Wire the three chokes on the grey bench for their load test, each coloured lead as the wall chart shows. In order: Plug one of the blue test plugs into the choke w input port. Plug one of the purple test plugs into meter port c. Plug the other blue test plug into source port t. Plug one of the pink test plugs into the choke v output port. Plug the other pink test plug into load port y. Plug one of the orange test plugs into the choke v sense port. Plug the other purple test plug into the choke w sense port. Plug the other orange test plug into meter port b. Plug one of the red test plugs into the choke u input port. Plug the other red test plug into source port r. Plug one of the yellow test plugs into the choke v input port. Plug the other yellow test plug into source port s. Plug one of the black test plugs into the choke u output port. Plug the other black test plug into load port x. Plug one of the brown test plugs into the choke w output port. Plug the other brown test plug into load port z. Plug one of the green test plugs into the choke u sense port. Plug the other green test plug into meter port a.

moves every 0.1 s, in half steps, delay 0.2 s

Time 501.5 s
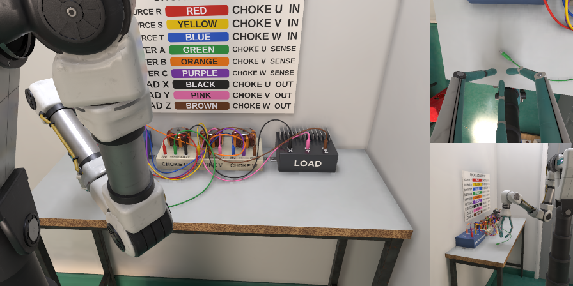C529 R408632435488599508586514451027t500481699i517510700m483510699e467601365

hold
hold
hold
Rt500491500i496498500m503498500
hold
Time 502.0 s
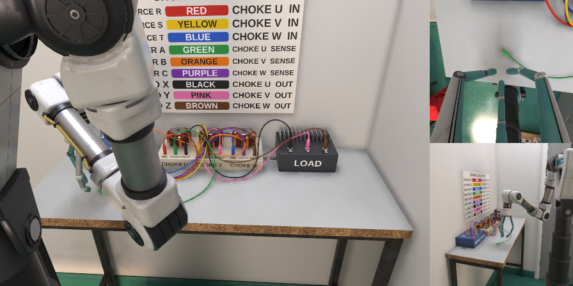C529 R408632434488599507586514451027t500481699i517510700m483510699e468601365

hold
Ri499499500
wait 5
R502518520498508496500
R505540543495514492500e474496517
R506560560493520489500e462494521
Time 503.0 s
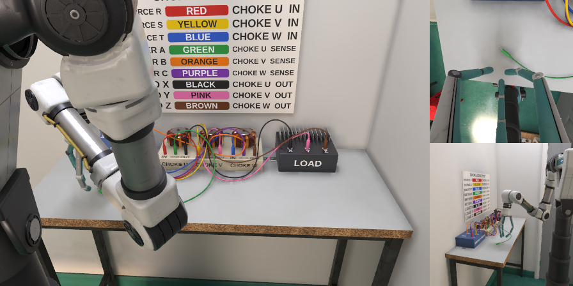C529 R408632434488599507586514450027t500472699i513508699m486508699e467601366

R506568560493520489500e457494518
R505560543496516491500e459498506
R503546523e463502487
R501528505e470504480
R498516499e477504479
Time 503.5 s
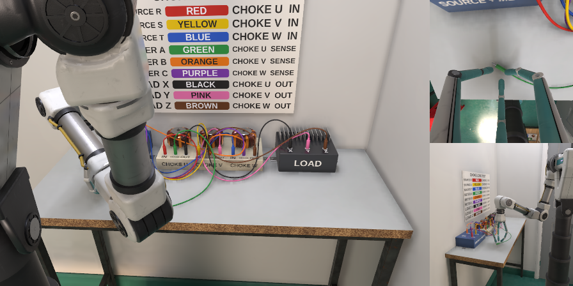C529 R410645445495600503579506439027t500472699i513508699m486508699e458600369

Re487502487
R498502499
Rt500499501
hold
R499500497
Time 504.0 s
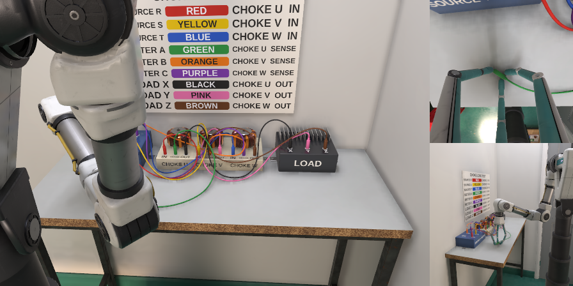C529 R410648446496600504579506439027t500471699i513508699m486508699e455601366

R499500497500500500500t500500501i496498500m504497500
hold
Rt500502500
Rt500503499
Rt500504498i498499500
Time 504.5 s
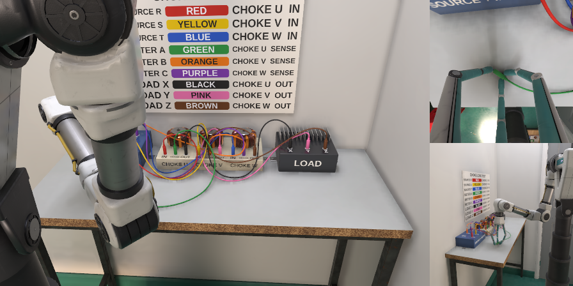C529 R410648446495600504579506439023t500470701i511506700m489506699e455601366

Rt500504497i497498499m502500500
Ri496498499m503499500
Rt500501499i496498499m504499500
Rt500498501i497498499m505499500
Rt500496503
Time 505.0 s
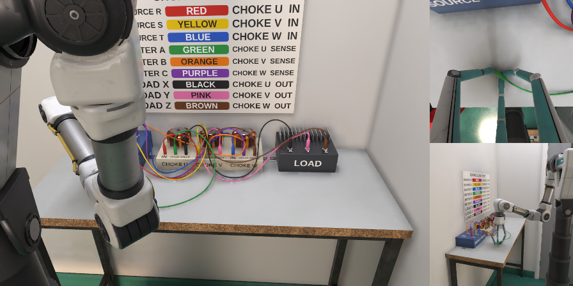C529 R410648446495600504579506439020t500474698i509505700m490506700e455601366

Rt500495504m505499499
Rt500498502i498500499m505499498
Rt500501500i498501499m504499497
Rt500504498i498502499m503499496
Rt500505497i497502499m501499497
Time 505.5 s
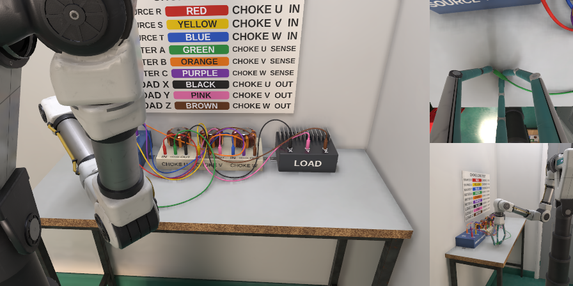C529 R410648446495600504579506439022t500469701i510505700m492505700e455601366

R499500497502500504500t500506496i496502499m500499498
R500498496507500511500m498500501e496506463
R504496493515500518500t500501499i498499500m497500503e490508438
R505496491517500522500t500496503i502497501m499500503e484508425
R505496491519500523500t500495504i504496501m501500501e483506423
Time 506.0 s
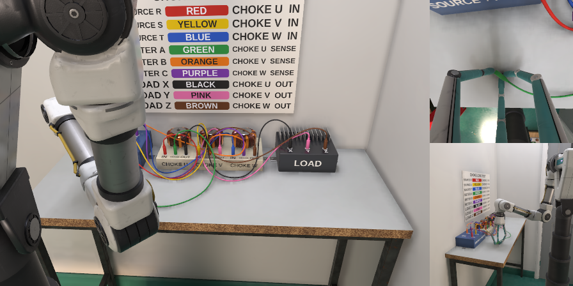C529 R410648446491599506579511439018t500475697i507508699m490505698e455601364

R506498494519500523500t500496503i502498501e481502423
R506498494519500523500t500499500i500501500e485500428
R505498496514502515500t500501499i499501500
hold
hold
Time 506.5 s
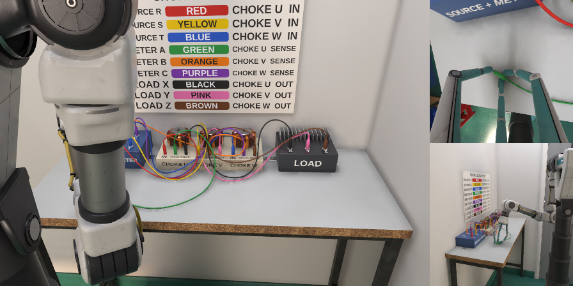C529 R411648445474595519575532442022t500470700i510505700m490505700e451602347

hold
R498498496
R499498497
R499498497502500504500
R500498496508500510500
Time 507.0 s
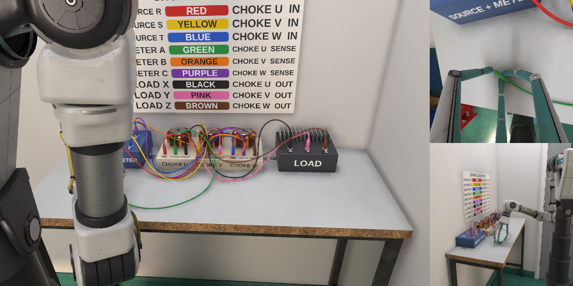C529 R411647445473594521574535442022t500471700i510505700m490505700e451602344

R502498492512500514500
R505498491517500519500
R507498492517500522500
R506498494519500523500
R504500493519500523500
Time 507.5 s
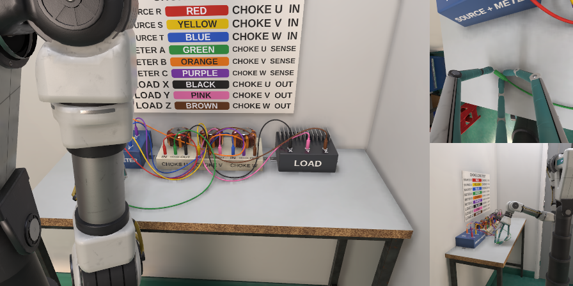C529 R411647445464589528570546445022t500471699i510505700m490505700e453602339

R504500493519500523500
R504500493519500523500
R506500494518500525500
R506500494518500525500
R506502494519500523500e541490459
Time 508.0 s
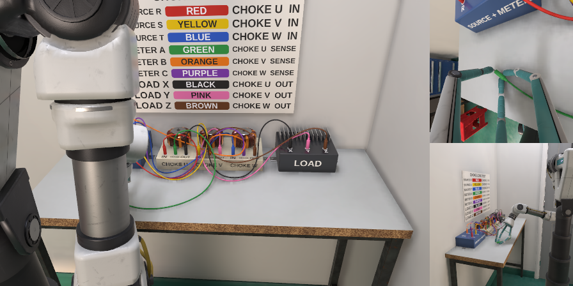C529 R411647445448575540559566454022t500471699i510505700m490506700e460600325

R503502495515500518500
R500500496510500511500
hold
hold
hold
